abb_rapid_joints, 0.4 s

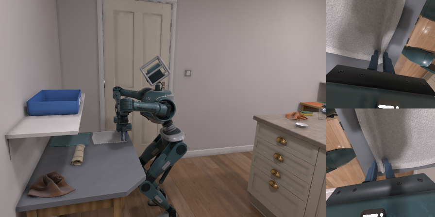R joints 96 44 -110 134 82 -75 2, 304 -136 775, 1 2 -100, 100 -2 1, 21. L joints 105 24 -116 126 89 -66 8, 307 63 775, 0 0 -100, -100 3 0, 14. Torso joints 265. Base. Camera 567 1673 1426, -32 -92 -24, -95 32 4
T_ROB_R: MoveAbsJ [96.2,43.8,-109.6,134.3,82.0,-75.0,2.2], vmax, fine, tool0;
T_ROB_R: g_MoveTo 20.6;
T_ROB_L: MoveAbsJ [104.7,23.7,-116.0,126.4,89.1,-66.1,8.1], vmax, fine, tool0;
T_ROB_L: g_MoveTo 14.3;
Set_torso [264.8];
Set_base [0.0,0.0,0.0];

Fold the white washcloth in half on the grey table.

T_ROB_R: MoveAbsJ [96.7,43.6,-110.8,133.3,82.0,-74.0,1.3], vmax, fine, tool0;
T_ROB_R: g_MoveTo 11.7;
T_ROB_L: MoveAbsJ [104.3,23.6,-116.2,125.4,88.9,-65.9,7.3], vmax, fine, tool0;
T_ROB_L: g_MoveTo 6.4;
Set_torso [265.7];
Set_base [0.0,0.2,0.0];
